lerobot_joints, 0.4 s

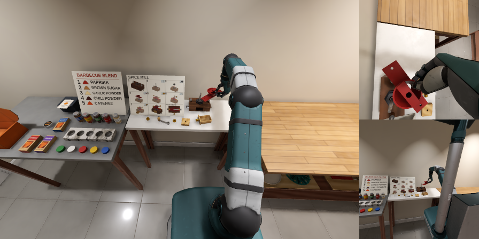R joints 9 50 50 78 124, 734 -82 206, 43 44 -79, -52 -59 -61, 0, tips 16 40 124, 21 52 125, 4 54 124. Torso joints 658. Base. Head 0 49. Camera 18 173 747, 66 0 -75, 0 -100 0
{"j1.pos": 8.6, "j2.pos": 50.4, "j3.pos": 50.2, "j4.pos": 77.7, "j5.pos": 123.7, "grip.pos": 0, "thumb_x.pos": 15.5, "thumb_y.pos": 39.7, "thumb_z.pos": 123.9, "index_x.pos": 21.4, "index_y.pos": 52.3, "index_z.pos": 124.7, "middle_x.pos": 4.3, "middle_y.pos": 53.5, "middle_z.pos": 124.3, "t1.pos": 657.8, "forward.pos": 0.0, "left.pos": 0.0, "turn_left.pos": 0.0, "pan.pos": 0.1, "tilt.pos": 49.0}

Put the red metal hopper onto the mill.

{"j1.pos": 4.0, "j2.pos": 51.7, "j3.pos": 47.6, "j4.pos": 78.2, "j5.pos": 146.0, "grip.pos": 0, "thumb_x.pos": 17.5, "thumb_y.pos": 59.8, "thumb_z.pos": 115.7, "index_x.pos": 20.0, "index_y.pos": 39.8, "index_z.pos": 119.0, "middle_x.pos": 5.0, "middle_y.pos": 47.7, "middle_z.pos": 121.4, "t1.pos": 657.8, "forward.pos": 0.0, "left.pos": 0.0, "turn_left.pos": 0.0, "pan.pos": 0.1, "tilt.pos": 48.9}
